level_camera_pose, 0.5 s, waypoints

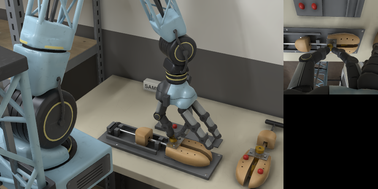R 94 705 1012, 0 100 -1, 86 -1 -52, 3, tips 0 -14 176, 30 124 157, 0 12 179, -30 125 157. Camera 795, 0 49 87, 100 1 0
R523676503500600499586499448003t500500500i500500500m500500500r500500500

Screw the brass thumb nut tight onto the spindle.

R523676503500600499541499409000t500517492i500492507m500473486r500492507
